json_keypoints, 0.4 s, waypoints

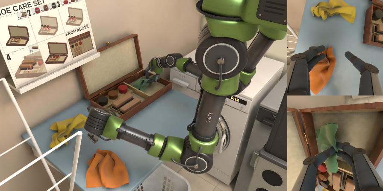R 687 -230 950, 41 5 -91, -91 -9 -41, 0, tips 0 -7 143, 12 8 146, -12 7 146. L 510 296 1022, 49 -9 -87, 6 -99 13, 50, tips 0 34 146, 12 -33 146, -12 -33 147. Base. Camera -179 808 1815, 53 -61 -59, -75 -66 -1
{"right": {"points": [638.3, -235.1, 1059.7, 696.1, -228.7, 954.3, 677.9, -230.6, 946.1], "thumb": [0.0, -7.0, 143.4], "index": [11.5, 7.9, 145.8], "middle": [-11.5, 6.5, 146.1]}, "left": {"points": [451.0, 306.9, 1125.6, 511.9, 261.6, 1026.3, 507.9, 331.0, 1016.9], "thumb": [0.0, 34.1, 145.5], "index": [11.5, -33.2, 146.4], "middle": [-11.5, -33.1, 146.5]}, "base": [0.0, 0.0, 0.000]}

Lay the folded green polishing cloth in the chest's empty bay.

{"right": {"points": [625.5, -235.8, 1052.2, 684.8, -229.4, 947.5, 666.7, -231.3, 939.1], "thumb": [0.0, 2.0, 139.2], "index": [11.5, -0.9, 141.7], "middle": [-11.5, -2.8, 141.8]}, "left": {"points": [451.2, 307.0, 1125.5, 512.0, 261.7, 1026.1, 508.0, 331.0, 1016.8], "thumb": [0.0, 34.5, 145.2], "index": [11.5, -33.9, 146.4], "middle": [-11.5, -33.6, 146.3]}}
